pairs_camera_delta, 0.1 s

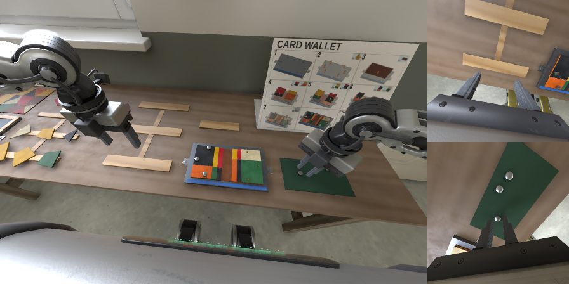R 279 80 427, 0 58 81, 59 66 -47, 21. L -248 -1 386, -1 59 81, 99 11 -6, 72. Base. Head 5 54. Camera 434, 0 -59 -81

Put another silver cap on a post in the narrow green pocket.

R: position x=+0 y=+0 z=+1 | L: position x=+0 y=+0 z=+0 | base forward=+0 left=+0 turn_left=+0.0 | head pan=-0.1 tilt=-0.1
